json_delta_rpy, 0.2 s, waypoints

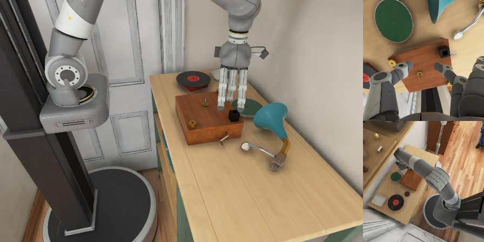R 594 -113 150, -1 0 -100, -34 -94 1, 53, tips 0 -40 176, 30 124 158, 0 37 178, -30 124 157. Base. Camera 282 -742 550, 17 77 -62, 98 -21 1

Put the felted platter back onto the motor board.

{"arm": {"position": {"x": 47.1, "y": 25.1, "z": 3.9}, "rotation": {"roll": 0.1, "pitch": -0.5, "yaw": 2.5}, "thumb": {"thumb_x": 0.0, "thumb_y": -0.2, "thumb_z": -0.1}, "index": {"index_x": 0.0, "index_y": -0.2, "index_z": 0.3}, "middle": {"middle_x": 0.0, "middle_y": -0.2, "middle_z": -0.1}, "ring": {"ring_x": 0.0, "ring_y": 0.2, "ring_z": -0.1}}}
